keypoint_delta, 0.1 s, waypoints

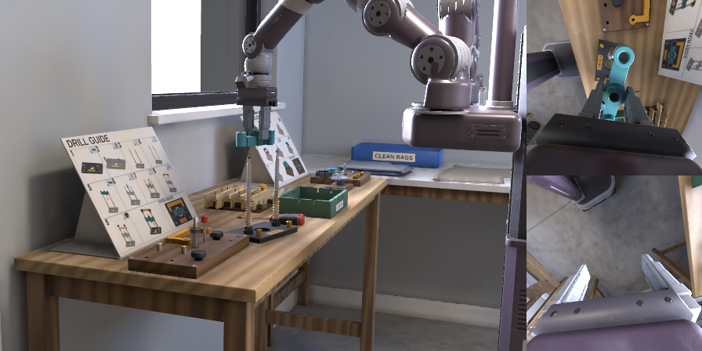R 611 102 2020, 0 100 0, -81 0 59, 94. L -15 147 1694, -1 100 -1, -81 0 59, 38. Base. Camera 407, 0 15 99, 100 -2 0

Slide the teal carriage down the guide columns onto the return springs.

R500500499500500501500499501 L501507505507500495490500507 B500500500
